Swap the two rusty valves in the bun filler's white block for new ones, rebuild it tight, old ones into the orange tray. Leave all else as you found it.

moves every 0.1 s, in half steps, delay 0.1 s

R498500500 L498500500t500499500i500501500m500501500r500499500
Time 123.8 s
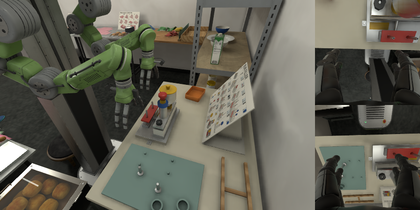C538 R466610376500600500535500594126t518426647i518574647m482574647r482426647e392570381 L484610446500600500464500407126t518574647i518426647m482426647r482574647e417570476

R504500499500490500500t500506500i500494500m500494500r500506500 L504494503500490500500t500494500i500506500m500506500r500494500
R512500498500472500500t500512500i500489500m500489500r500511500 L512484504500474500500t500488500i500512500m500512500r500488500
R523502495500452500500i500489500m500489500r500511500 L524478504500454500500t500488500i500512500m500512500r500488500
R531504495500434500500t500509499i500489499m500489499r500511499e531498499 L534480503500436500500t500491500i500510500m500510500r500490500
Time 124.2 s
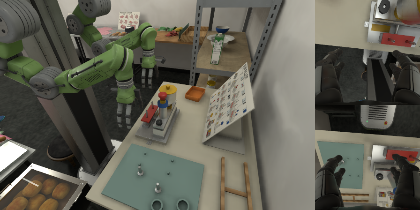C538 R468610375500600500516500599111t518437647i518564647m482564647r482436647e395569380 L487607447500600500483500401111t518563647i518437647m482437647r482563647e420569475

R539504494500420500500t500506500i500489500m500489500r500511500e539500498 L542484502500420500500t500494500i500504500m500504500r500496500
R546506491500410498500t500505500i500489500m500489500r500511500e543500496 L547486499500410500500t500501500e526500490
R548504491500404498500t500506500i500488500m500488500r500512500e543492496 L550488493500406500500t500493502i500520501m500520501r500480501e547496483
R546504493500404498500t500507500i500489500m500489500r500511500e543494496 L548492487500404500500t500503500i500502500m500502500r500498500e551498482
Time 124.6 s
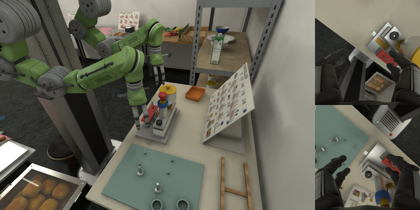C538 R477611374500600500460500592094t518443647i518553647m482553647r482447647e401568380 L496605447500600500538500408103t518559647i518441647m482441647r482559647e427569472

R542504492500410498500t500508500i500489500m500489500r500511500e541496496 L546496479500402498500t500498500i500503500m500503500r500497500e549500481
R537504494500422498500t500508500i500488500m500488500r500512500 L543498468500404498500t500501499i500491499m500491499r500509499e548502479
R527502494500438498500t500508500i500489500m500489500r500511500 L538504451500412498500t500499499i500495499m500495499r500505499
R519500497500456498500t500509500i500495500m500495500r500505500 L529510432500424498500
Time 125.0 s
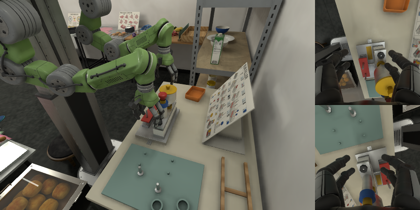C538 R486613372499600500414499550071t518452647i518539647m482539647r482461647e410567379 L506604441500600500590500456097t518557647i518445647m482445647r482555647e438569468

R510500498500474498500t500509500i500496500m500496500r500504500 L516514422500446500500e535510467
Rt500510500e504496499 L504516424498470500500e525506471
Rt500510498i500482496m500482496r500518496 L496516433498488498500e512506476
Rt500502500i500499500m500499500r500501500 L491514442e508504477
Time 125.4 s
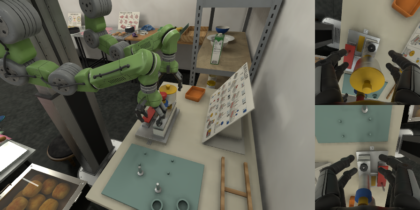C538 R488613372500600500406499535055t518464647i518534647m482534647r482466647e413565379 L510608425499600501599501489099t518558647i518443647m482443647r482557647e446571461

Rt500506499i500493499m500493499r500507499 L491512450e505500481
Rt500499501i500508502m500508502r500492502 L492510458e505498483
L496506473
L498502490
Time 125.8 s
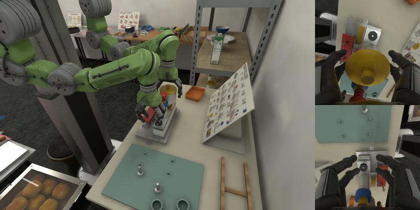C538 R488613372500600500407500536046t518468646i518529646m482529646r482471646e413565379 L508610414500600501599500490099t518558647i518443647m482443647r482557647e448570457

Ri500503500m500503500r500497500
hold
hold
hold
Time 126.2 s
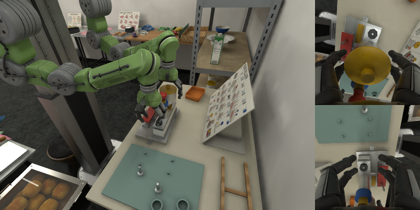C538 R488613372500600500407500536052t518466647i518534647m482534647r482466647e413565379 L508611413500600500599500490099t518558647i518443647m482443647r482557647e448571456

hold
R498498502 L496498501
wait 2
Lt500498500
Lt500491500i500506500m500506500r500494500
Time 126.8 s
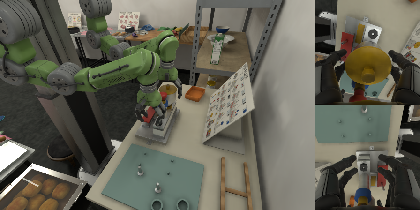C538 R488613372500600500407500536052t518466647i518534647m482534647r482466647e413565379 L508611414500600500599500490099t518557647i518443647m482443647r482557647e448571456

Lt500486500i500512500m500512500r500488500
Lt500489500i500512500m500512500r500488500
Li500512500m500512500r500488500
Lt500508500i500501500m500501500r500499500
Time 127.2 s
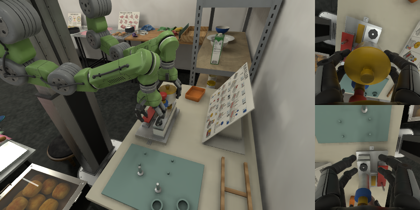C538 R488613372500600501407500536052t518466647i518534647m482534647r482466647e413565379 L508611414500600500599500489075t518545647i518455647m482454647r482545647e448571456

Lt500502500i500507500m500507500r500493500
Lt500495500i500514499m500515499r500485499
Lt500487500i500520498m500521498r500479498
hold
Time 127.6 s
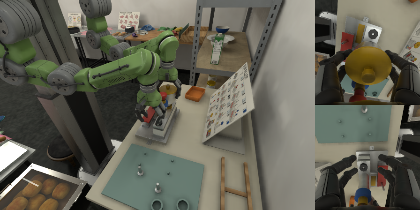C538 R488613372500600501407500536052t518466647i518534647m482534647r482466647e413565379 L508611414500600500599500490072t518546647i518458647m482458647r482545647e448571456

Lr500479498
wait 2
L500484500
Re502502500 L502468500e504470499
L504460501
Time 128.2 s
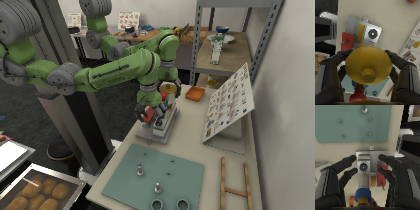C538 R488613372500600501407500536052t518466647i518534647m482534647r482466647e413565379 L508608413500600500599500489071t519546647i518459647m482458647r482545647e448568456

L510464503500502500500
L529480507500506500500
R500498502 L553498510500510500500
R511500518 L575522513500514500500e552492488
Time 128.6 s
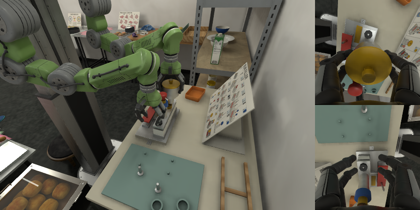C538 R488613372500600501407500536052t518466647i518534647m482534647r482466647e413565379 L513603414500600500599500486071t519546647i518459647m482458647r482545647e451564455

R527500536 L591542516500518498500e560494489
R538502556 L596560519498520498500
R542504567 L594570520498518498500
R534506568 L582576519498516498500
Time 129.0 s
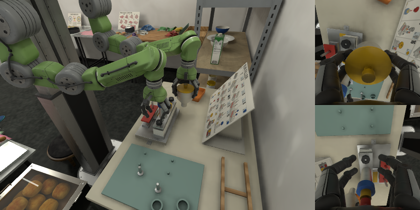C538 R495613381500600500407500536052t518466647i518534647m482534647r482466647e418566380 L533614418498600501596502473071t519546647i518459647m482458647r482545647e464563452

R523508560 L569578515499514496500
R514508551 L545568509499510496500
R510506540500500498500 L522556503
R505504523 L506542501499502496500
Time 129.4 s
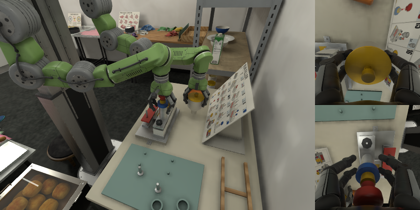C538 R501615393499600500407500536052t518466647i518534647m482534647r482466647e424566384 L546630420498600501594502465071t519546647i518459647m482458647r482545647e475565451

R499500506 L500528500
L498514500
hold
hold
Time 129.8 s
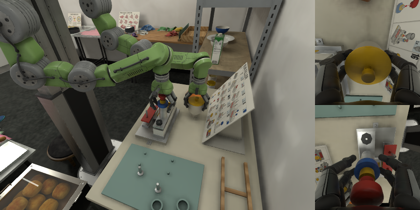C538 R501616395500600500407500536052t518466647i518534647m482534647r482466647e425567385 L547636420500600500593500464071t519546647i518459647m482458647r482545647e476567451

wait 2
Rt500506500i500494500m500494500r500506500
Rt500511500i500489500m500489500r500511500
Rt500512500i500488500m500488500r500512500
Rt500512500i500487500m500487500r500513500
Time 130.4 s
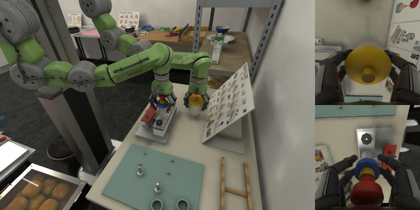C538 R501616395500600500407500536043t518471647i518530647m482530647r482470647e425567385 L547636420500600500593500464071t519546647i518459647m482458647r482545647e476567451

Rt500512500i500487500m500487500r500513500
Rt500503499i500496499m500496499r500504499
Rt500507497i500490496m500490496r500511496
Rt500513494i500482492m500481491r500519491
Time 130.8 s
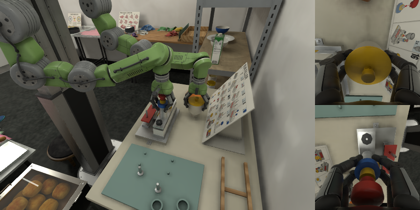C538 R501616395500600500407500536020t519482647i518518647m482519648r482481648e425567385 L547636420500600500593500464071t519546647i518459647m482458647r482545647e476567451

Rt500516493i500478490m500477489r500524489
Ri500480491m500478490
hold
hold
R498484500 Lt500496500i500509499m500509499r500489499
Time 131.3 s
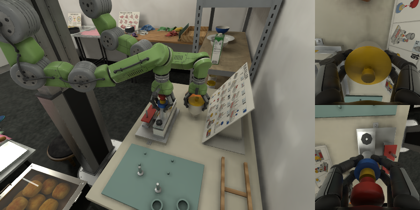C538 R501616395500600500407500536015t519484645i518515645m482516646r482483646e425567385 L547636420500600500593500464071t519546647i518459647m482458647r482545647e476567451

R498472500 Lt500499500i500500501m500500501r500500501
R496470499 Lt500501500i500499500m500499500r500501500
R498472500 Lt500502500i500499500m500499500r500502500
R500468500 Lt500503500i500498500m500498500r500502500
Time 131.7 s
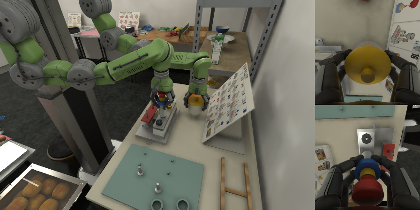C538 R501611395500600500407500536015t519484645i518515645m482516646r482483646e425565385 L547636420500600500593500464074t519547647i518457647m482456647r482546647e476567451

R500466498500504500500 Lt500503500i500498500m500498500r500502500
R506472489500522500500 Lt500508500i500489500m500489500r500508500
R514482478500542500500 Lt500513500i500484500m500485500r500513500
R524498465500562500500 Lt500513500i500483500m500484500r500514500
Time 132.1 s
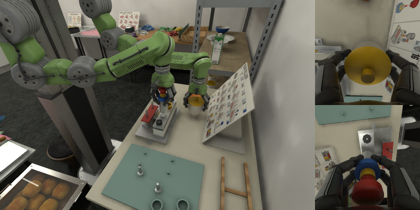C538 R502606393500600500411500546015t519484645i518515645m482516646r482483646e427562385 L547636420500600500593500464086t519553647i518451647m482451647r482551647e476567451

R531514456500578500500 Lt500508499
R536530449500592500500 Li500495499m500495499
R538544447500598500500e537524481 Le504496499
R539560445498600500500
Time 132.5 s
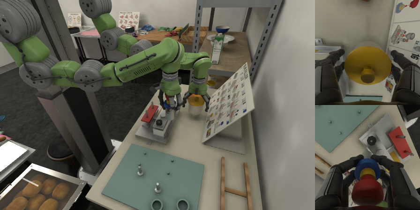C538 R510610383499600500454499589015t519484645i518515645m482516646r482483646e434565382 L547636420500600500593500464110t519563646i518438647m482438647r482563647e476567451

R538572447498598498500
R531580454498586498500
R524586463498570498500
R514576476499544496500
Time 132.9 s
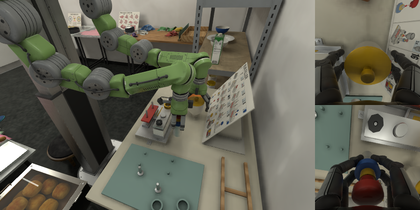C538 R519630372498600500526501596015t519484645i518515645m482516646r482483646e442572377 L547636420500600500593500464110t519563646i518437646m482437646r482563647e476567451

R506560489501522496500
R500542498 L496498501
R496528501
R496512501
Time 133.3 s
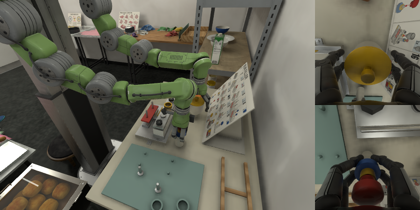C538 R520640370499600500536500593015t519484645i518515645m482516646r482483646e443575376 L547636420500600500593500464110t519563646i518437646m482437646r482563647e476567451

hold
hold
R498498500t499510496i501485494m501484494r501517493
Rt500503499i500495498m500494498r500506498
Rt500499500i500501500m500501500r500499500
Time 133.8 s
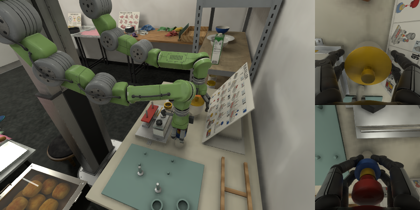C538 R520641370500600500535500594015t519484645i518516646m482517646r482483646e442575376 L547636420500600500593500464110t519563646i518437646m482437646r482563647e476567451

Rt500499500i500501500m500501500r500499500
Rt500498500i500501500m500501500r500499500
Rt500498500i500502500m500502500r500498500
Rt500494500i500507500m500506500r500495500
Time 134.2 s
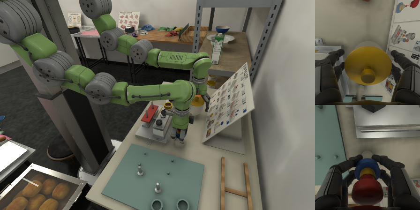C538 R520641370500600500535500594020t519482646i518518646m482519646r482480646e442575376 L547636420500600500593500464110t519563646i518437646m482437646r482563647e476567451

Rt499486500i500515500m500513500r500487500
Rt499479500i500518500m500517500r500482500
Rt499480500i500519500m500519500r500481500
Rt500484500i500517500m500518500r500483500
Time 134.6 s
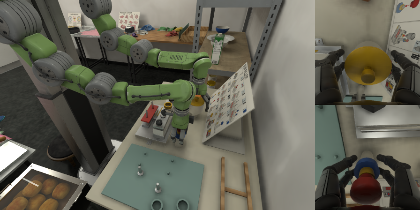C538 R520641370500600500535500594052t518465646i518532646m482532646r482467646e443575376 L547636420500600500593500464110t519563646i518437646m482437646r482563647e476567451

Rm500512500
hold
hold
hold
hold
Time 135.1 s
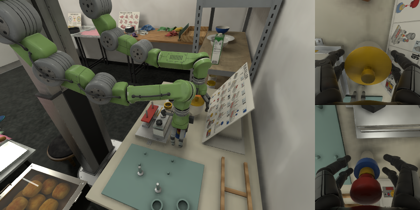C538 R520641370500600500535500594077t519453646i518546646m482546646r482454646e443575376 L547636420500600500593500464110t519563646i518437646m482437646r482563647e476567451

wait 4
R498478500t500507500i500494500m500494500r500506500 L498476500t500491500i500506500m500506500r500496499
R498454500t500512500i500488500m500488500r500512500 L498452500t500485500i500512500m500512500r500491499
R498432502t500513500i500487500m500488500r500512500e504474501 L496430501500502500500i500513500m500513500r500489499e506488499
R496418501500502500500t500512500i500488500m500488500r500512500e506480499 L490422502500510500500i500513500m500513500r500488500e500478500
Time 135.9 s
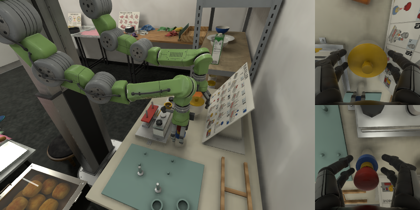C538 R520635370500600500535500594062t519461646i518539646m482540646r482460646e442574376 L547630420500600500593500464092t519553646i518445646m482445646r482557646e476565451

R496400501500508500500t500511500i500488500m500488500r500512500 L479428505500536500500i500513500m500513500r500487500
R491390503500514502500t500511500i500488500m500488500r500512500 L465444507500562500500t500498500i500513500m500513500r500487500
R487388506500528502500t500511500i500489500m500488500r500512500 L454460509502584502500t500496500i500512500m500512500r500488500
R480394509500544502500t500502500i500496499m500496499r500504499 L446472510502596502500t500493500i500512500m500512500r500488500
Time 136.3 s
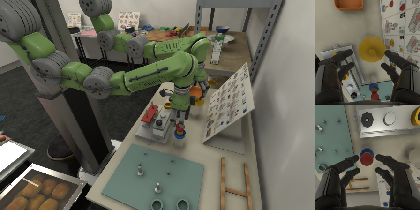C538 R519613371501600500543500590035t519475646i518525646m482526647r482474647e443569377 L542615421501600499577499436072t519548646i518460646m482460646r482542646e472562452

R474416512500564502500t500508498i500488497m500488497r500512497 L444482510500602502500t500491500i500512500m500512500r500488500
R468444513500578502500t500502500i500497500m500497500r500503500 L444490510500602500500t500490500i500512500m500512500r500488500
R463476515500590502500t500506499i500493499m500492499r500508499 L444498510502602500500t500488500i500512500m500512500r500488500
R459502516500598502500t500498502i500503502m500502502r500498502 L444504510502602502500t500488500i500505500m500505500r500489500
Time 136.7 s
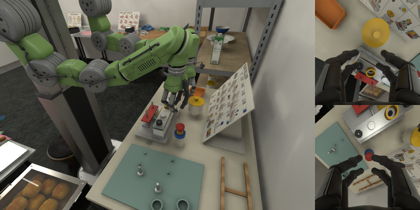C538 R512597374501600500586500551020t519482645i518517645m482517646r482483646e440563378 L529612424501600500502500400045t519535646i518475646m482475646r482527646e459560457

R457524518500602502500t500503500i500495499m500495499r500505499 L444510510502602502500t500488500i500505500m500505500r500495500
R459538518500602500500t500498501i500503501m500504501r500497501e483514504 L446516510500600502500t500488500i500503500m500503500r500496500e459518516
R459554518500602500500e453518505 L450524511500594500500t500498500i500507499m500507499r500495499e463528515
R459566518500600498500m500504501r500496501e448532506 L456534509502582500500t500499500i500502500m500502500r500498500e465524515
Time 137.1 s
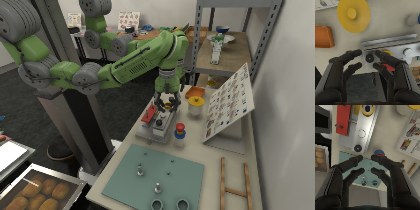C538 R505603377500600499599500486018t519482646i518516645m482516646r482484646e433566379 L519615426500600499440500420027t519522646i518479646m482479646r482521646e451561460

R461570518500594498500i500502501 L469542507502558500500t500499500
R465572515500582500500 L481544503500532502500t500492498i500507498m500506498r500493498
R476560509500560500500 L492538501500514502500t500499500i500499500m500499500r500501500
R485552506500538500500 L498530500t500499500i500502500m500502500r500497500
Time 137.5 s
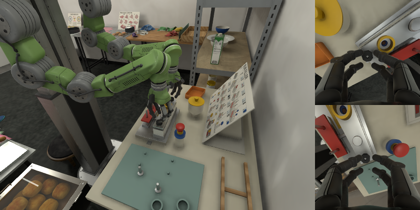C538 R497619381500600499570500429023t519481646i518519647m482519646r482481646e424576381 L513624427500600500415500447019t519519646i518484646m482484646r482517646e445566462

R491538503500520500500 L498516500t500501501i500496501m500496501r500504501
R496528501
R496514501
hold
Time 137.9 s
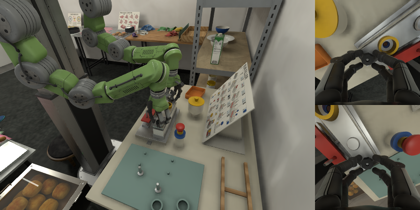C538 R496627381500600500561500420023t519481646i518520647m482519646r482481646e422584381 L513627427500600500415500448022t519519646i518482646m482481646r482519646e445568462

hold
L498500500
Rt500502500i500497500m500498500r500502500 Lt500498500i500502500m500502500r500498500
Rt500505500i500495500m500495500r500505500 Lt500496500i500504500m500504500r500496500
Ri500495500
